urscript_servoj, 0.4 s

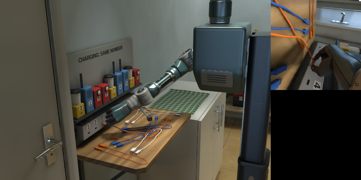R joints 55 47 -94 99 -22 -13 19, 569 -48 63, 83 5 -56, -5 100 1, 4, tips 14 32 124, 19 58 125, 6 45 62, -10 43 55, -22 42 51. Torso joints 821. Base. Camera -146 1043 625, 43 -85 -29, -90 -44 -3
servoj([0.9515, 0.8142, -1.6455, 1.7254, -0.3763, -0.2346, 0.3353])
rq_move(244)
set_thumb([0.014, 0.032, 0.124])
set_index([0.019, 0.058, 0.125])
set_middle([0.006, 0.045, 0.062])
set_ring([-0.010, 0.043, 0.055])
set_little([-0.022, 0.042, 0.051])
set_torso([0.821])
set_base([0.000, 0.000, 0.0000])

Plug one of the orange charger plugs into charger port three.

servoj([0.9379, 0.8162, -1.6328, 1.7279, -0.3860, -0.2304, 0.3365])
rq_move(255)
set_thumb([0.018, 0.056, 0.116])
set_index([0.020, 0.037, 0.116])
set_middle([0.006, 0.044, 0.063])
set_ring([-0.011, 0.044, 0.055])
set_little([-0.021, 0.041, 0.052])
set_base([0.000, 0.000, -0.0002])
